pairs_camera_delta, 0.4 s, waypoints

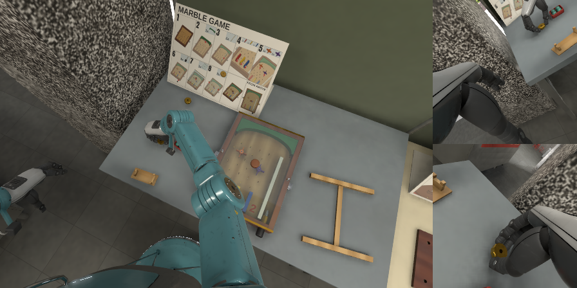R -212 -15 867, -1 40 92, -93 -35 14, 22, tips 15 25 125, 24 62 126, 6 63 125. L -485 134 678, -1 40 92, -23 89 -39, 96, tips 15 12 123, 21 -106 124, 4 -106 125. Base. Camera 808, 1 -40 -92

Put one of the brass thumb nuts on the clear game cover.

R: position x=+0 y=-10 z=-24 rotation rx=+0.2 ry=-0.4 rz=+0.2 grip=-17 thumb thumb_x=+1 thumb_y=+14 thumb_z=-3 index index_x=-1 index_y=-8 index_z=-2 middle middle_x=+0 middle_y=-4 middle_z=-1 | L: position x=+0 y=+0 z=+0 | base forward=+0 left=+0 turn_left=+0.0
